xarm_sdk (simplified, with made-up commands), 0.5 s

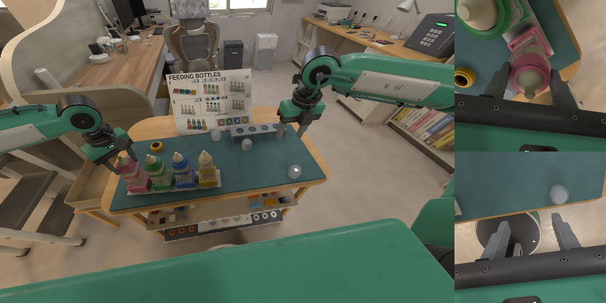R 459 -271 939, 1 0 -100, 1 -100 0, 61. L 479 284 863, -1 0 -100, -71 70 1, 55. Base. Camera 131 -12 1286, 64 -10 -76, -15 -99 0
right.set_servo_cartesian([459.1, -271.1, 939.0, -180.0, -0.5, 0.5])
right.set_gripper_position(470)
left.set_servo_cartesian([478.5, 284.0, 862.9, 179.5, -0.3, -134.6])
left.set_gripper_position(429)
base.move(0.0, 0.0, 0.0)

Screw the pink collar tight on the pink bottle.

right.set_servo_cartesian([459.0, -271.0, 939.1, -180.0, -0.5, 0.5])
left.set_servo_cartesian([478.6, 284.1, 863.2, 179.5, -0.4, -156.5])
left.set_gripper_position(396)
